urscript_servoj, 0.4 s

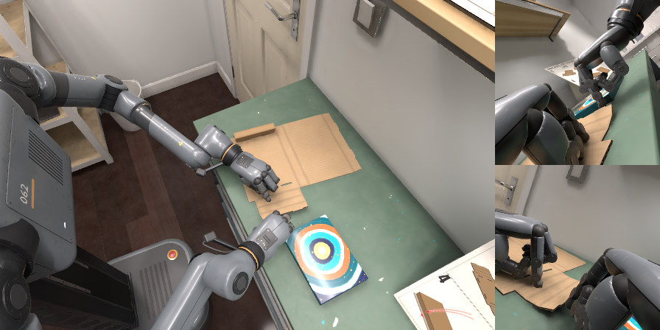R joints -4 45 -30 120 9 -26 47, 533 -140 23, 36 41 -84, 86 19 47, 0, tips 24 43 81, 23 42 122, 6 44 75, -13 40 67. L joints 27 39 -59 102 26 -6 17, 547 -65 14, 34 -54 -77, -39 66 -64, 0, tips 23 -42 81, 23 -44 123, 6 -44 75, -13 -40 67. Torso joints 653. Base. Camera 402 -411 756, 14 53 -84, 93 -36 -6
servoj([-0.0740, 0.7875, -0.5284, 2.0975, 0.1532, -0.4451, 0.8179]) # right
rq_move(255) # right
set_thumb([0.024, 0.043, 0.081]) # right
set_index([0.023, 0.042, 0.122]) # right
set_middle([0.006, 0.044, 0.075]) # right
set_ring([-0.013, 0.040, 0.067]) # right
servoj([0.4776, 0.6762, -1.0381, 1.7852, 0.4539, -0.1087, 0.2915]) # left
rq_move(255) # left
set_thumb([0.023, -0.042, 0.081]) # left
set_index([0.023, -0.044, 0.123]) # left
set_middle([0.006, -0.044, 0.075]) # left
set_ring([-0.013, -0.040, 0.067]) # left
set_torso([0.653])
set_base([0.000, 0.000, 0.0000])

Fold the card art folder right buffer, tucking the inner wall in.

servoj([-0.0945, 0.7188, -0.5214, 2.0663, 0.1331, -0.3813, 0.8244]) # right
set_thumb([0.024, 0.045, 0.081]) # right
set_index([0.024, 0.054, 0.126]) # right
servoj([0.4799, 0.6470, -1.0573, 1.7307, 0.4565, -0.1012, 0.2790]) # left
set_thumb([0.023, -0.044, 0.081]) # left
set_index([0.023, -0.042, 0.121]) # left
set_middle([0.006, -0.043, 0.075]) # left
set_ring([-0.013, -0.040, 0.068]) # left
set_torso([0.652])
set_base([0.000, 0.000, 0.0004])
